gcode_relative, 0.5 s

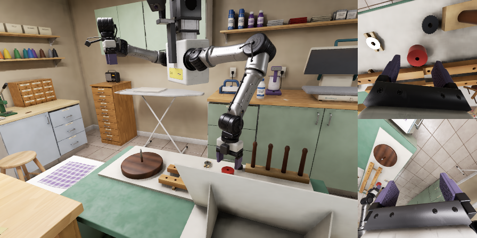R 508 99 497, 0 0 -100, 0 -100 0, 94. L 173 655 81, 0 0 -100, -32 95 0, 72. Base. Camera 657 1183 520, -41 -85 -33, -89 45 -4

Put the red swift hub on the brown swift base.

T2 G91 G1 X1.5 Y0.5 Z-41.7 A0.4 B0.1 C0.0 S65.6
